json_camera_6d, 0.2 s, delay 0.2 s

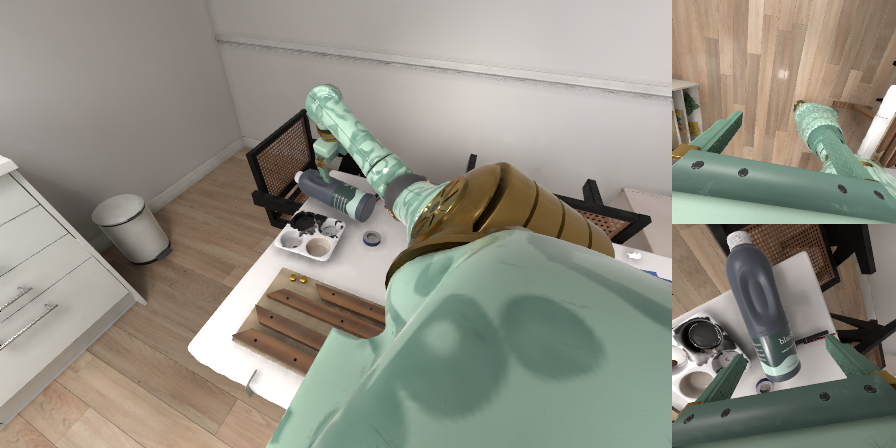R 11 -173 789, 16 46 87, 60 -75 28, 110. L -482 350 -91, 0 70 71, 47 -63 62, 110. Base. Head -62 45. Camera 1363, 0 -70 -71
{"right": {"position": [0.011, -0.173, 0.789], "rotation": [-0.779, -0.483, 0.399, 0.605, -0.747, 0.276], "gripper": 0.110}, "left": {"position": [-0.482, 0.350, -0.091], "rotation": [-0.881, -0.338, 0.332, 0.474, -0.627, 0.618], "gripper": 0.110}, "base": [0.000, 0.000, 0.000], "head": [-1.077, 0.792]}

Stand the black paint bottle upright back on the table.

{"right": {"position": [0.012, -0.173, 0.790], "rotation": [-0.779, -0.484, 0.398, 0.605, -0.746, 0.277], "gripper": 0.110}, "left": {"position": [-0.482, 0.349, -0.091], "rotation": [-0.881, -0.338, 0.333, 0.474, -0.626, 0.620], "gripper": 0.110}, "base": [0.001, 0.002, 0.082], "head": [-1.076, 0.792]}
